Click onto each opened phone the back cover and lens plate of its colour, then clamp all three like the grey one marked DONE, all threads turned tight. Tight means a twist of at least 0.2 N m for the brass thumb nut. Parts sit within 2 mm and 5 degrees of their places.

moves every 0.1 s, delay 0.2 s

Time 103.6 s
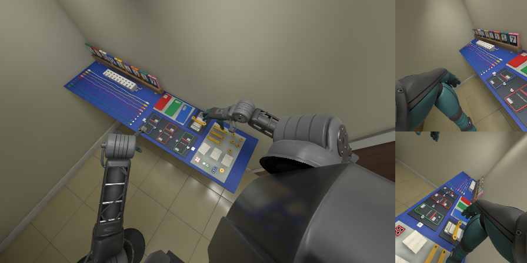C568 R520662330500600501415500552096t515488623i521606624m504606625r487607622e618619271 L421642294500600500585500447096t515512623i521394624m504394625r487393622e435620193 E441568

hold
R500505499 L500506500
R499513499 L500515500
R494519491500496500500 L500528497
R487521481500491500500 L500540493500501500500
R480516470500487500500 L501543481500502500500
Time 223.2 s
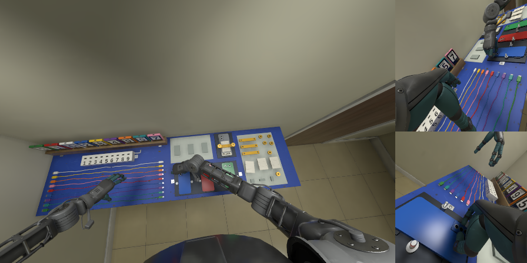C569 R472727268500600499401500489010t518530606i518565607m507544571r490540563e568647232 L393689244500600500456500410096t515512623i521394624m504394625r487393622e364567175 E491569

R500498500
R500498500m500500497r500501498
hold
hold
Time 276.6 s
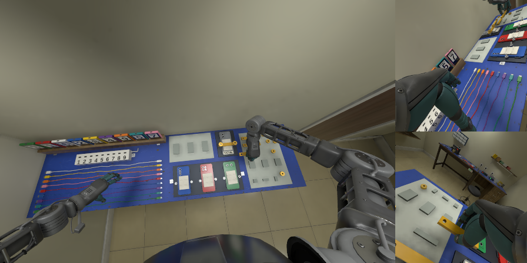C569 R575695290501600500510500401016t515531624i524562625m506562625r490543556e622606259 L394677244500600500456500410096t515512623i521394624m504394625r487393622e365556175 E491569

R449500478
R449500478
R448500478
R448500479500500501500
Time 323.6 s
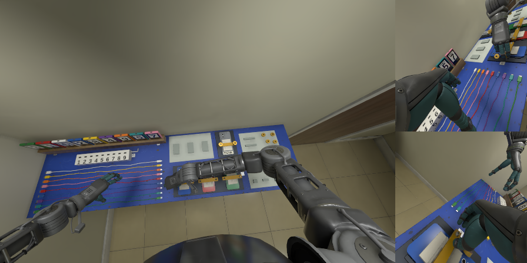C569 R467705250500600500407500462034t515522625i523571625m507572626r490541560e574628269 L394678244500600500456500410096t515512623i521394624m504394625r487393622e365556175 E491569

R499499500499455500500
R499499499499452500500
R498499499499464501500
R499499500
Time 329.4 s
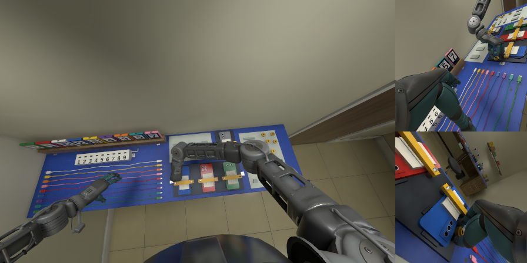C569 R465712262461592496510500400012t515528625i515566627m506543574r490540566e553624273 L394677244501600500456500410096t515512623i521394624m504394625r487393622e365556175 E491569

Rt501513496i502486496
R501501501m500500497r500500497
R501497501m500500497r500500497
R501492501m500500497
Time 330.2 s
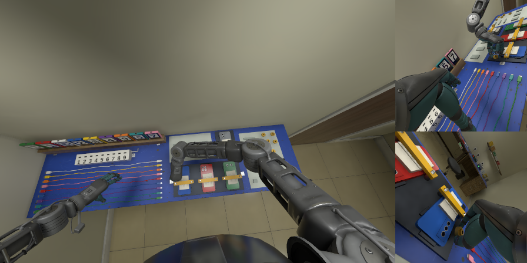C569 R465709262462592497509500400011t515528624i515564626m507544568r490540560e554623274 L394677244501600500456500410096t515512623i521394624m504394625r487393622e365556175 E491569

hold
R500500500
hold
Ri501494499m500500501r500500501
R500497500499500500500
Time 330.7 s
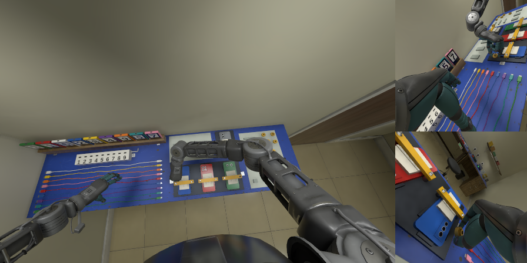C569 R465708262462592497509500400012t515527625i515564626m507544566r490542558e555622275 L394677244500600500456500410096t515512623i521394624m504394625r487393622e365556175 E491569

R501492501498502500500
R503490503497505500500e508496505
R505494505494508500500
R506499506492510500500
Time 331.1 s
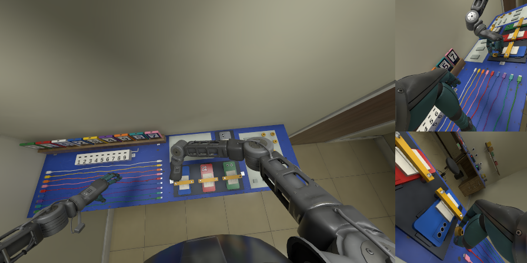C569 R465706262462592496507499400012t515528625i515565626m507544566r490542559e556622275 L394677244500600500456500410096t515512623i521394624m504394625r487393622e365556175 E491569

R507502506491511500500
R507501506491512500500
R507501507491512500500
R507501506491512500500
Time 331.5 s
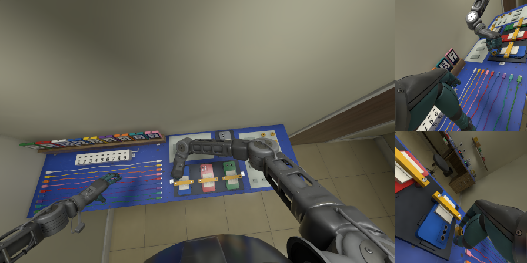C569 R468705265461592491493487401012t515528625i515565626m507544566r490542559e561623275 L394678244501600500456500410096t515512623i521394624m504394625r487393622e365556175 E491569

R507501507491512500500
R507501507491511499500
R508501507491511499500
R507501506491511499500
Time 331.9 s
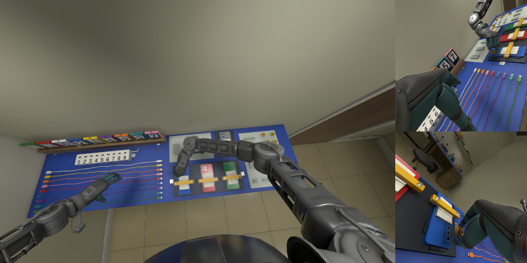C569 R471706267459590486476474406012t515528625i515565626m507544566r490542559e566626272 L394678244501600500456500410096t515512623i521394624m504394625r487393622e365556175 E491569

R507501506491512499500e510503497
R507501506490512499500
R508501507490511498500
R507501506490511498500
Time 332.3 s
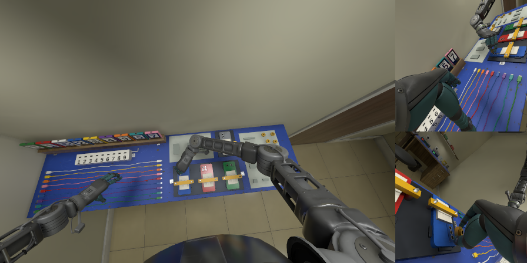C569 R474706270458589481460463416012t515528625i515565626m507544566r490542559e570627270 L394678244500600500456500410096t515512623i521394624m504394625r487393622e365556175 E491569

R507500507491511498500
R507501506491511498500
R507501506491511498500
R507501506490511498500
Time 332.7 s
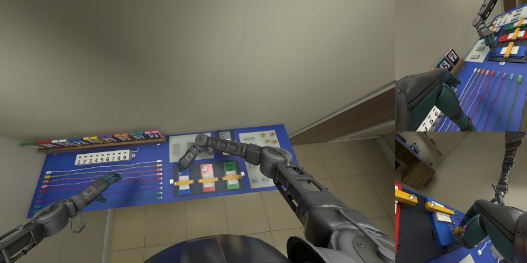C569 R477706272457587475446453430012t515528625i515565626m507544566r490542559e574629268 L394677244500600500456500410096t515512623i521394624m504394625r487393622e365556175 E491569

R507501507490511497500
R507501507491510497500
R507501506491510497500
R508501506490511497500
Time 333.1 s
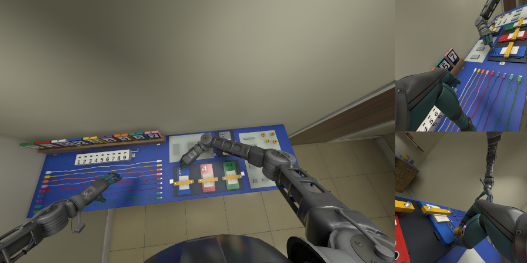C569 R480706275455584470435447447012t515528625i515565626m507544566r490542559e577630265 L394677244501600500456500410096t515512623i521394624m504394625r487393622e365556175 E491569

R507501507490511497500e508500498
R507501506490510496500
R507501507491510496500
R507501506490510496500
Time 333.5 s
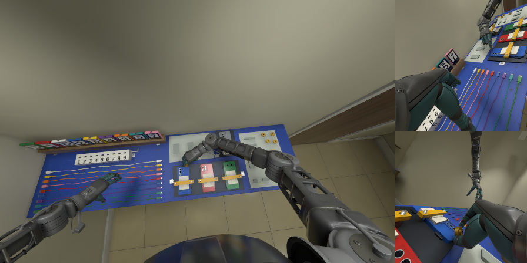C569 R483707277454582465425443465012t515528625i515565626m507544566r490542559e580631264 L394677244501600500456500410096t515512623i521394624m504394625r487393622e365556175 E491569

R507501506490510496500
R507501507490510496500
R508501507490510496500
R507501506490510495500
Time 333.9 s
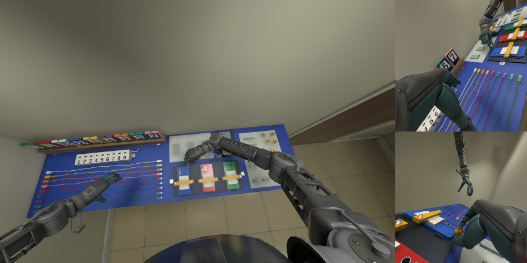C569 R486707280454579460418445485012t515528625i515565626m507544566r490542559e583631262 L394677244500600500456500410096t515512623i521394624m504394625r487393622e365556175 E491569

R507501506491510495500
R507501506491510495500
R507501506490510495500
R507501506490509495500e506501494
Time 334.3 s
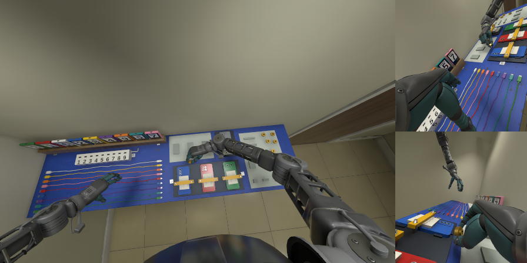C569 R489707282453576456414450505012t515528625i515565626m507544566r490542559e587631261 L394677244500600500456500410096t515512623i521394624m504394625r487393622e365556175 E491569

R507501507490509495500e506501495
R507501506490509495500
R507501507490509495500
R507501506490509494500
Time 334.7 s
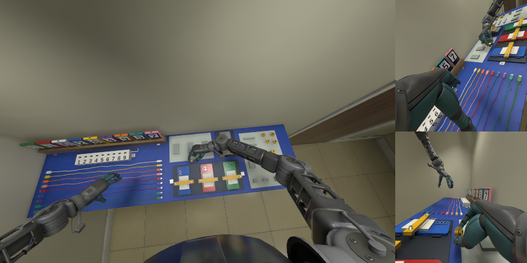C569 R492708285452573451412458524012t515528625i515565626m507544566r490542559e590632259 L394678244500600500456500410096t515512623i521394624m504394625r487393622e365556175 E491569

R507501506490509494500
R507501506490509494500
R508501507490509494500
R507501507490509494500
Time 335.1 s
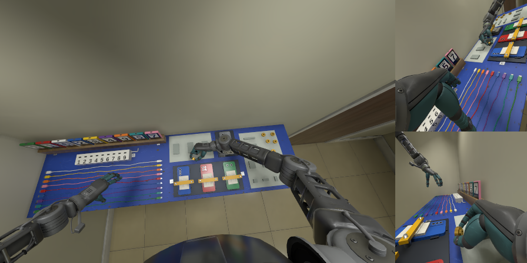C569 R495708287451569447414470541012t515528625i515565626m507544566r490542559e593630259 L394677244501600500456500410096t515512623i521394624m504394625r487393622e365556175 E491569

R507501506490508494500e506497500
R507501506490508493500e506497501
R508501506490508493500e506495503
R507502506491507494500
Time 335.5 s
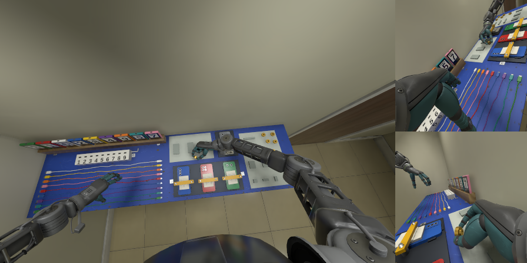C569 R498708290450566443418485555012t515528625i515565626m507544566r490542559e596629259 L394677244500600500456500410096t515512623i521394624m504394625r487393622e365556175 E491569

R505504505493505495500
R503507503495503497500
R501509501
R500511499499501500500
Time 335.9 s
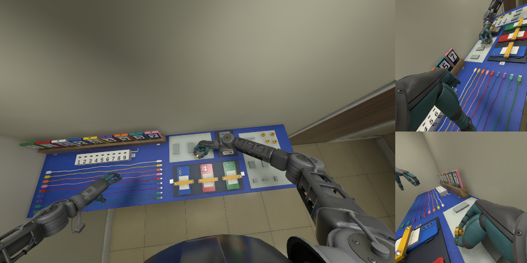C569 R500710292450563440422499563012t515528625i515565626m507544566r490542559e597627261 L394678244500600500456500410096t515512623i521394624m504394625r487393622e365556175 E491569

R500511499
R500509500t500504499i500496499
R500505501t500501500i500499500
Rt499498500i500503500
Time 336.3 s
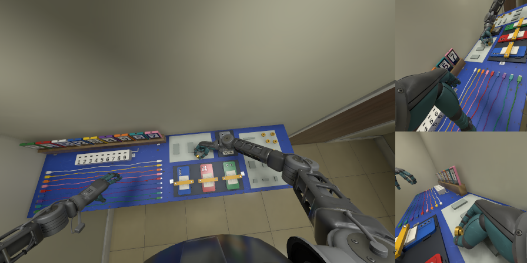C569 R501714292450561439423500564012t516528625i515565626m507544566r490542559e594629260 L394678244500600500456500410096t515512623i521394624m504394625r487393622e365556175 E491569

Rt499496500i500505500
Rt499492500i500511500m500500502r500500501
Rt499492499i500511499r500500502
Rt498492499i499510499m500500506r500500505
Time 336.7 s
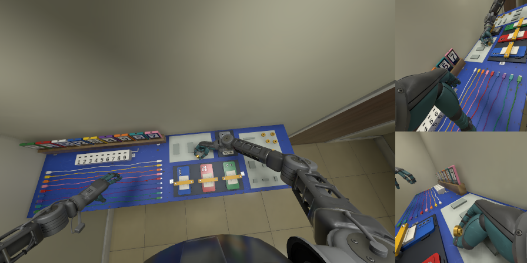C569 R501714292450562439423500564016t516525625i516567626m507544567r490542559e593630260 L394678244500600500456500410096t515512623i521394624m504394625r487393622e365556175 E491569

Rt499499499r500500505
Rt500502500m500500505r500500506
Rr500500506e499505494
R499501500i499503501r500499506e497510488
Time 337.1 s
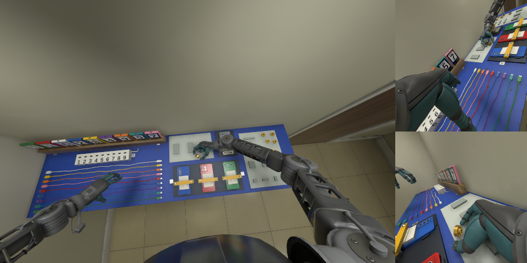C569 R501714292450562440423500564027t515518624i515574625m507544572r490541563e594629260 L394678244501600500456500410096t515512623i521394624m504394625r487393622e365556175 E491569

Rr500499506e495512485
Ri499502501e494512484
Rr499500505e493513484
R498502499i499501500r499501504e491513484
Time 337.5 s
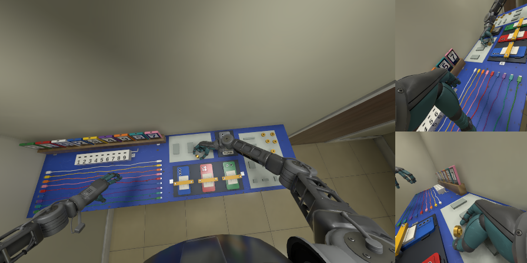C569 R501714292450562440423500564024t515520624i515575625m507544574r491539566e593632256 L394678244501600500456500410096t515512623i521394624m504394625r487393622e365556175 E491569

R498501499e491512484
R500496501e495507488
R503489503r500501501e503501494
R505482506500500500500i500499500r500500497
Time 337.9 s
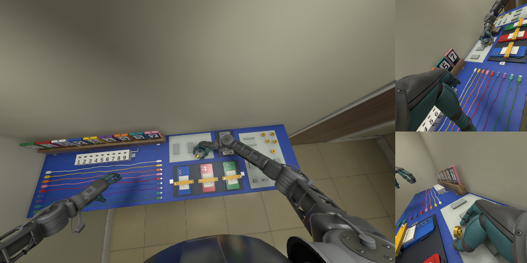C569 R501714292450562440423500564024t515520624i515574625m507544574r490540570e591637249 L394677244500600500456500410096t515512623i521394624m504394625r487393622e365556175 E491569

R505481506501500499500r500500496
R502485503504500497500i501498500
R500491500507500494500
R500494499510500492500
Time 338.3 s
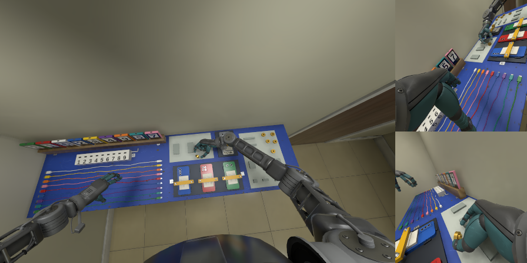C569 R502707294451564441423500564024t515520624i514575625m507544574r490540567e594636248 L394678244501600500456500410096t515512623i521394624m504394625r487393622e365556175 E491569

R499495499511499491500
R499495499512499490500
R498496499512500490500
R499496498511500491500
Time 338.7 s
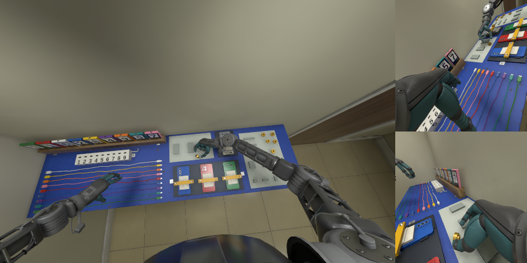C569 R503705294460577451423500564024t515520624i515574626m507544574r490540567e601632249 L394678244501600500456500410096t515512623i521394624m504394625r487393622e365556175 E491569

R499495498511500491500
R499496498512500491500
R498496498512500491500
R498496498511500490500
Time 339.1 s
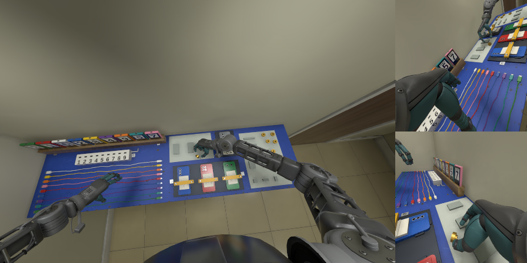C569 R503704294471589465423500564024t515520624i515574626m507544574r490540567e605629251 L394678244501600500456500410096t515512623i521394624m504394625r487393622e365556175 E491569

R498496498512500490500
R498497498512499490500
R499497498512499490500
R498497499512500491500
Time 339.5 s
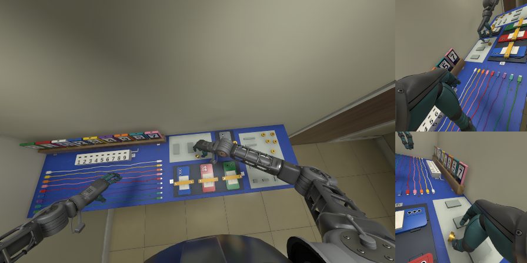C569 R502703294484597481423500564024t515520624i515574626m507544574r490540567e606630248 L394678244500600500456500410096t515512623i521394624m504394625r487393622e365556175 E491569

R498497499511500491500
R499497499508500493500
R500498500506500495500
hold
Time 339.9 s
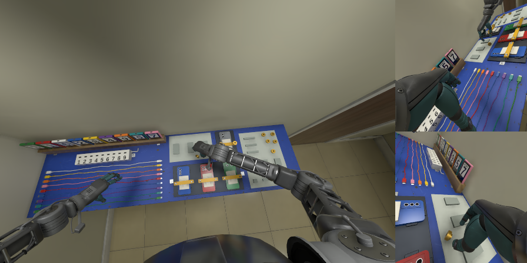C569 R502701294497600496423500564024t515520624i515574626m507544574r490540567e603633245 L394678244500600500456500410096t515512623i521394624m504394625r487393622e365556175 E491569

R500500499
hold
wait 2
Rt515505501i500510500m499500506r500500501
Rt540527493i502535495m498510532r500501518
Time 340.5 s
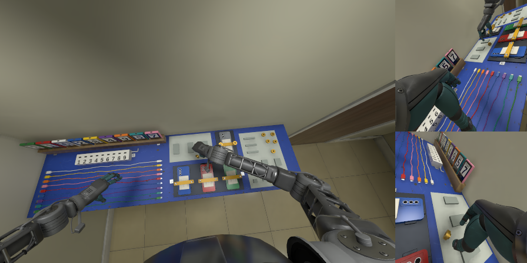C569 R502701294500600500423500564024t515520624i515574626m507544574r490540567e603634244 L394678244500600500456500410096t515512623i521394624m504394625r487393622e365556175 E491569

Rt552548477i505554484m497553551r497523546
Rt537563461i509553476m498597530r494574547
Rt503563454i509533480m500599496r493601514
Rm501562476r496582486
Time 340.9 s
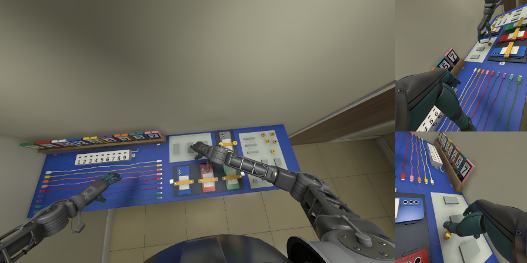C569 R502701294500600500423500564027t563551613i518616618m504569620r489547600e603634244 L394678244500600500456500410096t515512623i521394624m504394625r487393622e365556175 E491569

Rt489518486i503507493m501513491r499530486
Rt499499501i498494506m500496503r500504497
Rt498486510i492464523m499459519r501474515
Rt489472514i490429528m500414502r504432511
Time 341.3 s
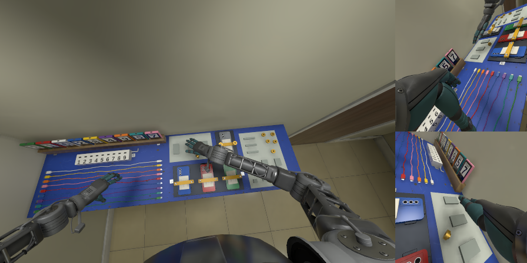C569 R502701294500600500423500564027t560602574i526640600m504648608r483638604e603634244 L394678244500600500456500410096t515512623i521394624m504394625r487393622e365556175 E491569

Rt476461509i494420516m502406468r506408477
Rt466455496i499445503m503438450r506430451
Rt475468494m502479462r503469454
Rt485483494i500494499
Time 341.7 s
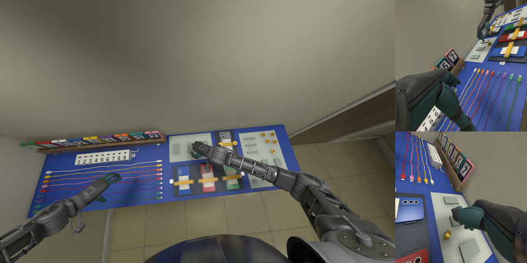C569 R502701294500600500423500564000t543571588i516566628m505553600r488554604e603634244 L394678244500600500456500410096t515512623i521394624m504394625r487393622e365556175 E491569

Ri500496499m500499496r500499493
R499499500t497498499r500500496
R497496497t498497499
R494493493t498498499i500497499
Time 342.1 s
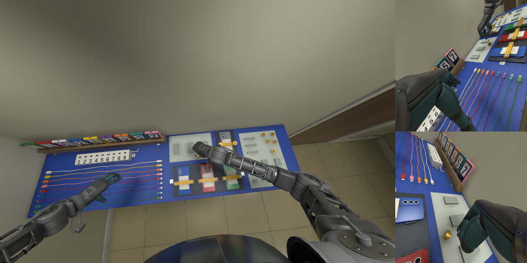C569 R502701294500600500423500564000t523547581i517552626m506544575r490540568e603634244 L394678244500600500456500410096t515512623i521394624m504394625r487393622e365556175 E491569

R492497489
R490502487i500498499
R491511489
R495517493
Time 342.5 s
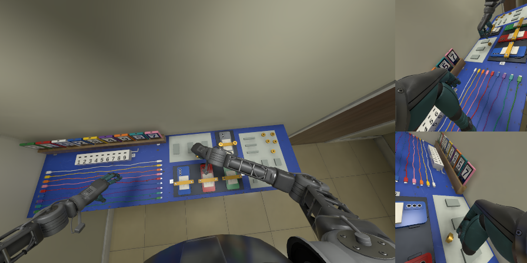C569 R500700291500600500423500564000t521545580i517548625m506544574r490540566e602635243 L394678244500600500456500410096t515512623i521394624m504394625r487393622e365556175 E491569

R498520497
R499519499
R500516499e497502501
R501511500
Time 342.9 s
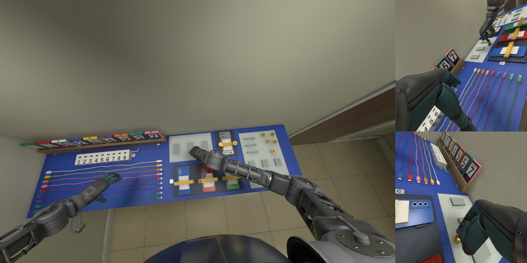C569 R498706288501600500423500564000t521545580i517548624m506544574r490540566e599637240 L394678244500600500456500410096t515512623i521394624m504394625r487393622e365556175 E491569

R503505504
R504501506
R506500507
R506499507
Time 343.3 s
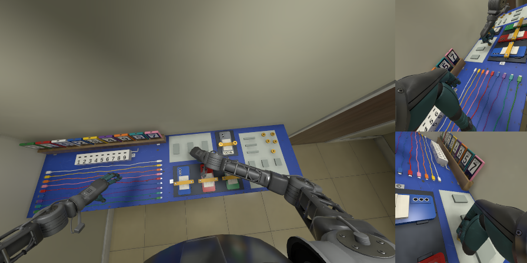C569 R498710289500600500423500564000t521545580i517548624m506544574r490540566e598637241 L394677244500600500456500410096t515512623i521394624m504394625r487393622e365556175 E491569

R504494505
R501488502
R500481499
R500477499
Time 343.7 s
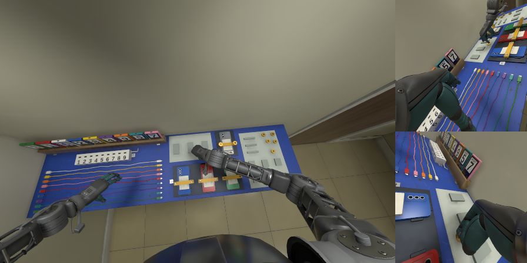C569 R500708291500600500423500564000t521545580i517548624m506544574r490540566e599636242 L394677244500600500456500410096t515512623i521394624m504394625r487393622e365556175 E491569

R500479500
R500485500
R500493500
R500498500
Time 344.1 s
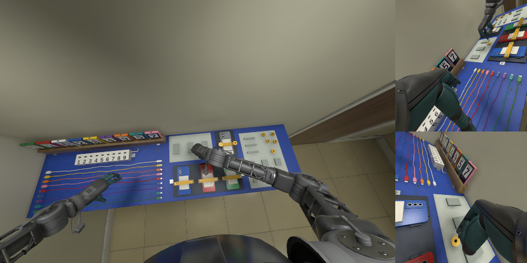C569 R500700291500600500423500564000t521545580i517548624m506544574r490540566e602635243 L394677244501600500456500410096t515512623i521394624m504394625r487393622e365556175 E491569

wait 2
Rt500500502i500503501m500500501
Rt499498517i499517504m499501511
Rt497481538i501537504m499512532
Rt495458541i504544501m499541547
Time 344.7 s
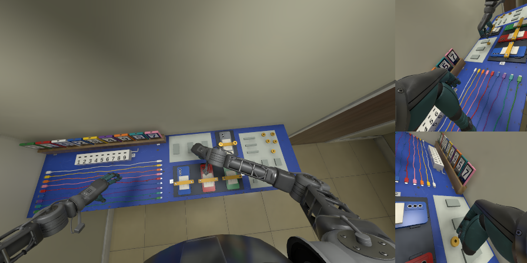C569 R500699291500600500423500564000t521545580i517548624m506544574r490540566e602634243 L394677244500600500456500410096t515512623i521394624m504394625r487393622e365556175 E491569

Rt496447526i504537498m500554539
Rt498461508i506525496m501548519
Rt499480499i504513497m501528503
Rt499493498m501513499
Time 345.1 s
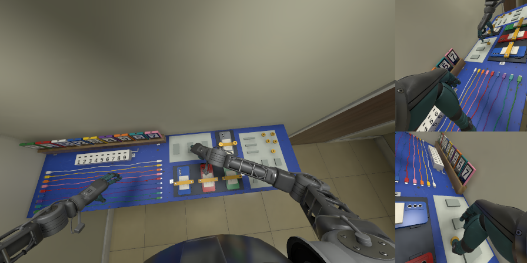C569 R500699291500600500423500564061t516509625i520593627m505577622r490540566e602634243 L394677244500600500456500410096t515512623i521394624m504394625r487393622e365556175 E491569

hold
Rt500503501i500499501m500500499
R500500501500501500500t500513501i500488501m500488500
R500500501500504500500t500515501i500488501
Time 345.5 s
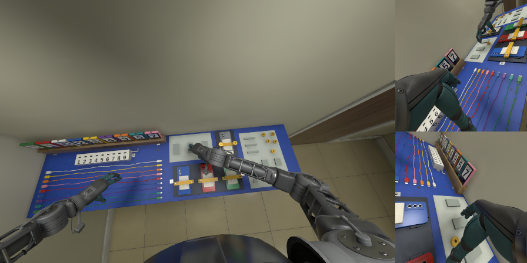C569 R500699291500600500423500564096t515489623i524605624m506606625r490540566e602634243 L394677244500600500456500410096t515512623i521394624m504394625r487393622e365556175 E491569

R501500501500508500500t500512500i500488500m500487500
R501499502500512500500t500509500i500489500m500488500
R502499503501515500500t500513500i500489500m500488500
R502500503501517500500t500514500i500488500m500488500
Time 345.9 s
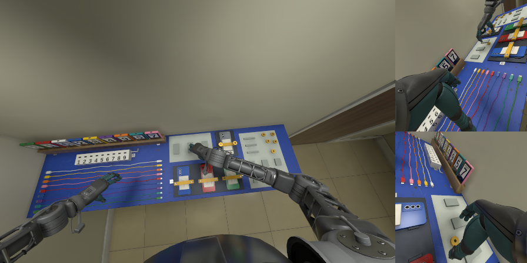C569 R500699291500600500427500568075t515503625i524593626m506594625r490540566e601635241 L394677244500600500456500410096t515512623i521394624m504394625r487393622e365556175 E491569

R502500503500517500500t500511500i500489500m500488500
R502499504500517500500t500504500i500497500m500497500r500500499
R502500504500517499500t501519496i499490499m500490498r500500497
R502501502500517499500t500504499i500496499m500497499r500500499e487507490
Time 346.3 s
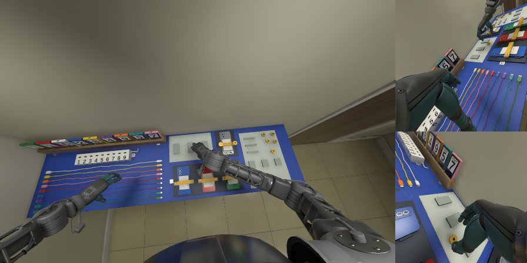C569 R501699293500600500445500583047t515517625i524578626m506579625r490540566e598639235 L394677244500600500456500410096t515512623i521394624m504394625r487393622e365556175 E491569

R502504503500516500500t502519495i499487497m500488497r500500498
R503508503501515500500t500492501i501502500m500501501r500500502
R502512503500515500500
R501514502500514500500t499488503i501506502
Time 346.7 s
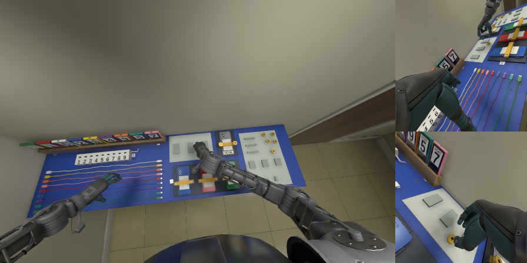C569 R502699294500600500467500594028t515528623i523570624m506571624r490540565e592642230 L394677244500600500456500410096t515512623i521394624m504394625r487393622e365556175 E491569

R501513503500512499500
R502509502500509499500
R501505501
hold
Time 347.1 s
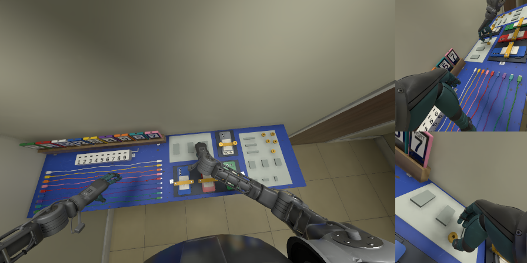C569 R503705295500600500486500599038t515520624i524573625m506573625r490540566e586645226 L394677244500600500456500410096t515512623i521394624m504394625r487393622e365556175 E491569

R500500500501500500500
hold
hold
hold
